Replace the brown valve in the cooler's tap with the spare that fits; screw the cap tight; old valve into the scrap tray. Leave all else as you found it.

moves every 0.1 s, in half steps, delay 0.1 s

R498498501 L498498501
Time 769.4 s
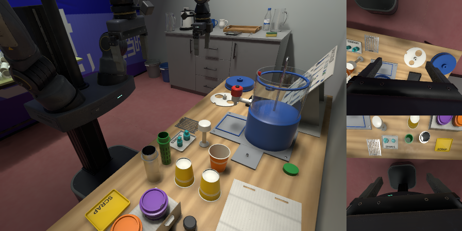C533 R467542397500600500448500414110e391476380 L533559483500600500552500586110e465477515

B504502503
B515508510
B528515518
B540522526
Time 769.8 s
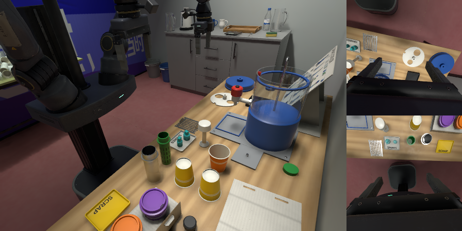C533 R473542399500600500450500413110e395476380 L536559485500600500550500587110e468477516

B547526531
B547527532
B545525530
B536520524
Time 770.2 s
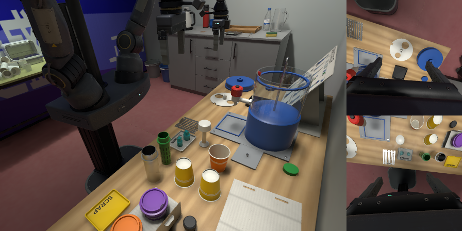C533 R503542407500600500458500409110e425476381 L558560499500600500542500591110e485477523

R493498499 L493496499 B524513516
B511506508
hold
hold
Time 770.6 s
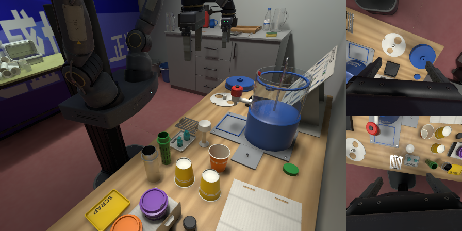C533 R515542412500600500462500408110e442476383 L567560506500600500538500592110e494477528

hold
hold
hold
hold
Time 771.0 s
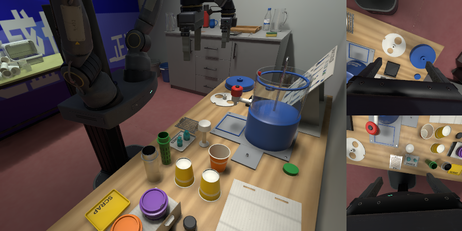C533 R515542412500600500462500408110e442476383 L566560506500600500538500592110e494477528

hold
R496520486500506500460 L494500483500518500460
R497544470500512500460 L492502464500538500460
R496568453500518500460 L491506442500558500460
R494582445500520500500 L489506430500572500500
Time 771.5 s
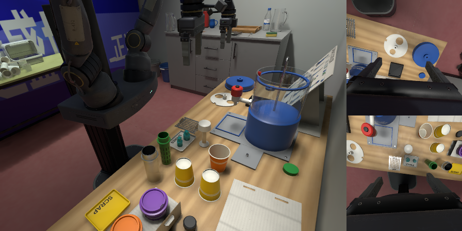C533 R515547409500600500458500409110e442477382 L566560502500600500551500586110e495477527

R493586443500522500460 L486506423500578500500
R495580447499522498460 L487508420499582498465
R496562458499516498500 L489508419499584498500
R496542473502510499500 L488508417500586500500
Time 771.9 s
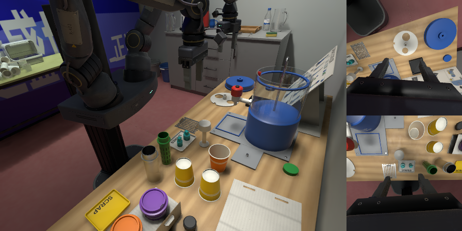C533 R514565397500600500444500417062e443479378 L564562486500600500590500544070e499479524

R498520486500506500500 L488508417500584500500
L490508417500584500500
L492508416500584500500
L493508413499586498500
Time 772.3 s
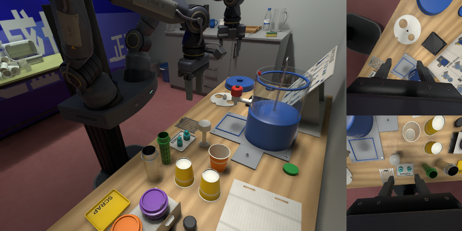C533 R514571393500600500439500420051e444481377 L562564468500600500598500482063e505483517

L494508412499584498500
L495506414500584500500
L495508414500584500500
L494508412498584501500
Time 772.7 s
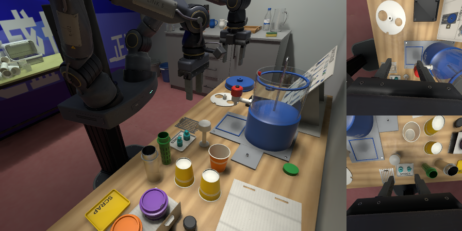C533 R514571393500600500439500420051e444481377 L561566449500600501568500426063e513489508

L495508418500580500500
L497506428499570498500
L498504444499554498500
L498502463500534500500
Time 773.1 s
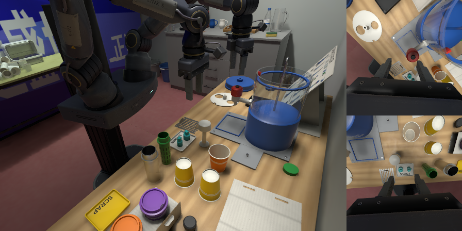C533 R514571393500600500440500420051e444481377 L560568430500600500514500401063e518497496

L499502483500518500500
L498500496
hold
hold
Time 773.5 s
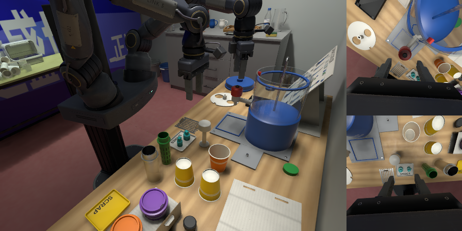C533 R514571393500600500440500420051e444481377 L560568425500600501497501400063e519500491

hold
hold
R497498504 L497498504
hold
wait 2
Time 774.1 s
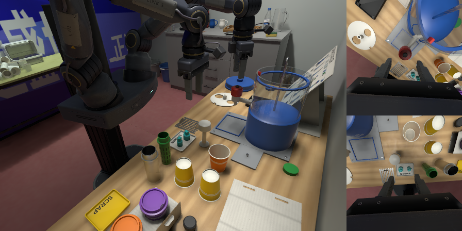C533 R514571393500600500440500420051e444480377 L560568425500600500497500400063e519500492

L498514501
L499532498500500500491
L501546497
L502552499
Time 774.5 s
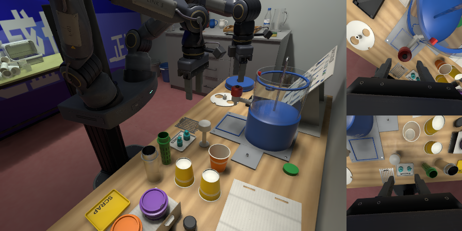C533 R514571393500600500440500420051e444480377 L560573425500600500497500400063e520501491

L498554501
L498548501
L498538501
L498530501
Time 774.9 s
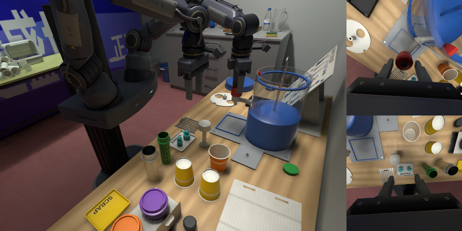C533 R514571393500600500440500420051e444480377 L561584425500600500497500400054e522505490

hold
L499502503
hold
L498498501498500501480
L498498501
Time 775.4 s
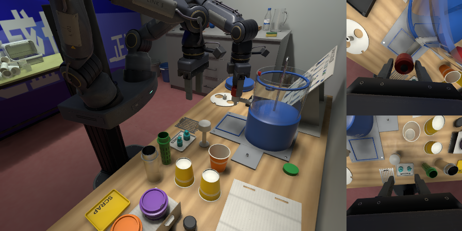C533 R514571393500600500440500420051e444480377 L561587425500600500497500400054e523506490

hold
hold
hold
hold
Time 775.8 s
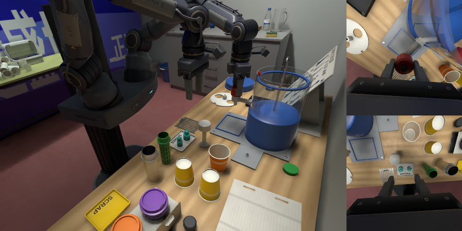C533 R514571393500600500440500420051e444480377 L561587425500600500497500400044e523506490

hold
hold
L498498501500456500500
L498498501500410500500e493494490
L498498501500392500500
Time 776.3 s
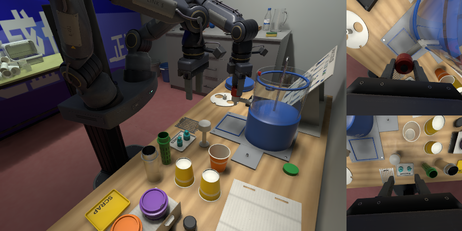C533 R514571393500600500440500420051e444480377 L561587425500600500520500402043e523506490

L498498501500394500500
L498498501500394500500
L498496501500392500500
L498496501500392500500
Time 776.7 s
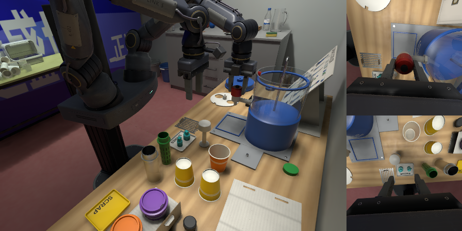C533 R514571393500600500440500420051e444480377 L561587425500600500584500446043e520503487

L497496504500394500500
L497496504500392500500
L496496502500392500500
L496496502500394500500
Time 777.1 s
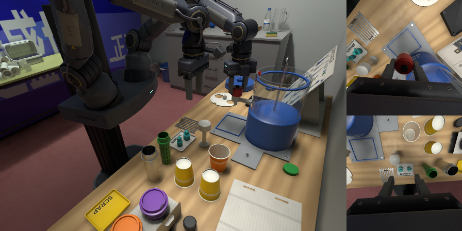C533 R514571393500600500440500420051e444480377 L561587425500600500597500523043e517500484

L496496502500394500500
L496494502500394500500
L496494502500392500500
L496494502500394500500
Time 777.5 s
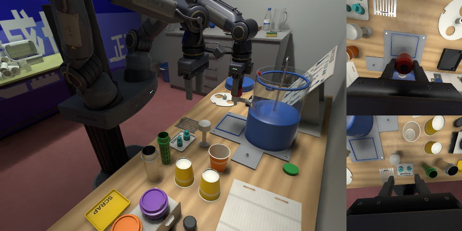C533 R514571393500600500440500420051e444480377 L561587425500600500551500586043e513498480

L496494502500392500500e489496485
L496494502500396500500
L496494502500394500500
L496494502500392500500
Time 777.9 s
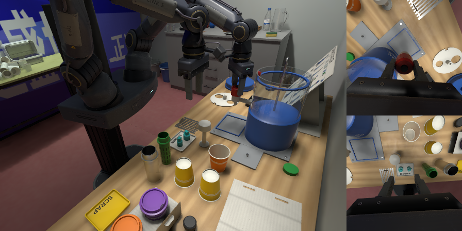C533 R514571393500600500440500420051e444480377 L561587425500600500473500596043e510497476

L496492500500394500500
L496492500500394500500
L496492500500396500500
L496492500499392498500
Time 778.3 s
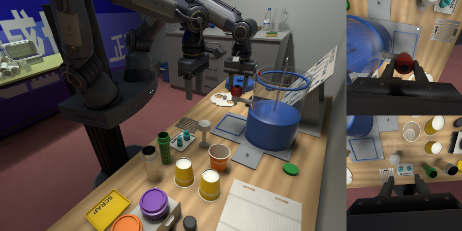C533 R514571393500600500440500420051e444480377 L561587425500600500412500548043e506496471

L496492500499402498500
L497492499500440500500
L497492499500478500500
hold
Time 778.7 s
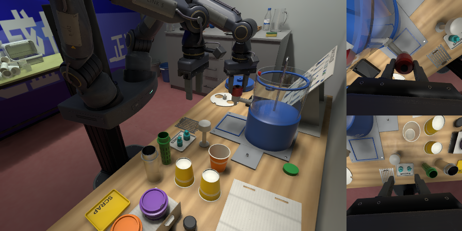C533 R514571393500600500440500420051e444480377 L561587425500600500400500492043e503496467

hold
L498498501500500500500
hold
hold
hold
R498498501
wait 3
L498498501500500500510
L498498501500500500508
hold
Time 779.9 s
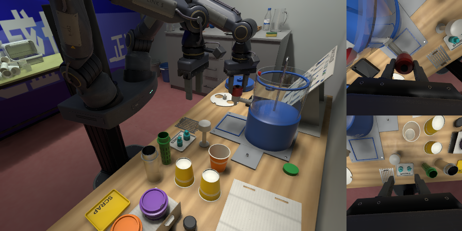C533 R514571393500600500440500420051e444480377 L561587425500600500400500491043e503496467

hold
hold
L499498503500530500500
L499494503499572498500
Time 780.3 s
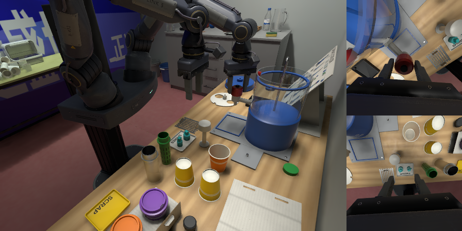C533 R514571393500600500440500420051e444480377 L561587425500600500400500494051e503496467

L499494503499598498500
L496496502500606500500
L498500501501608502500
L499500503500606500500
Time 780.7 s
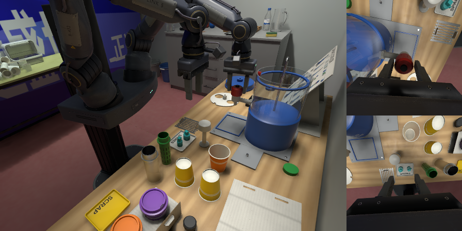C533 R514571393500600500440500420051e444480377 L560586425500600500422500562051e505495471

L499498503500604500500
L498498501500608500500
L498500501500606500500
L499500503500606500500
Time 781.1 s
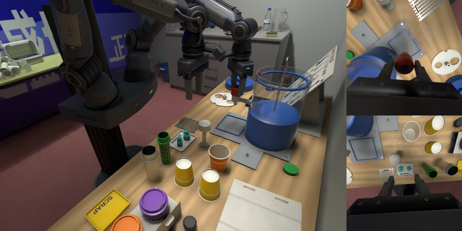C533 R514571393500600500440500420051e444480377 L561587425500600500490500600051e509496476

L499498503500606500500
L499498503500604500500
L499500503500606500500
L498500501500608500500
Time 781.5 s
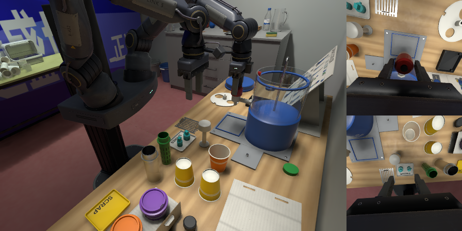C533 R514571393500600500440500420051e444480377 L561587425500600500565500576051e513498480

L498500501500606500500
L498500501500604500500
L498498501500604500500
L498498501500608500500
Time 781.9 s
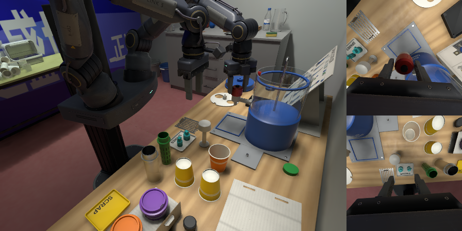C533 R514571393500600500440500420051e444480377 L561587425500600500600500507051e517500484

L499500503500608500500
L499500503499606498500
L499500503499606498500
L498498501500604500500
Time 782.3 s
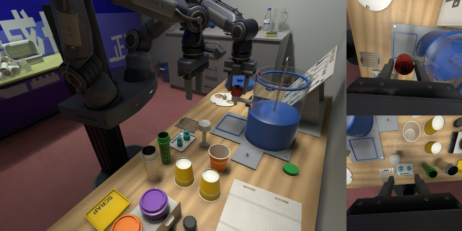C533 R514571393500600500440500420051e444480377 L561587425500600499574499432051e520503487

L498500501502606499500
L498500501500604500500
L498500501500580500500
L498498501500536500500
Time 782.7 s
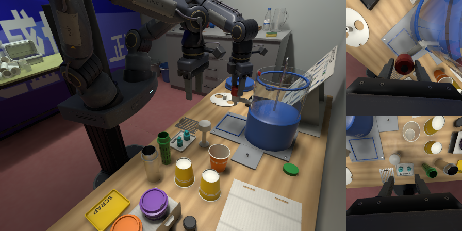C533 R514571393500600500440500420051e444480377 L561587425500600500506500400051e523506490

hold
L499498503500500500483
hold
hold
hold
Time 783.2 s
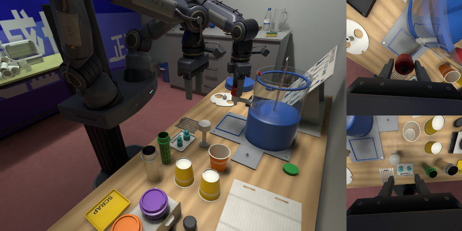C533 R514571393500600500440500420051e444480377 L561587425500600500497500400051e523506490

hold
hold
hold
L499498503500472500500e502502499
L499498503500428500500
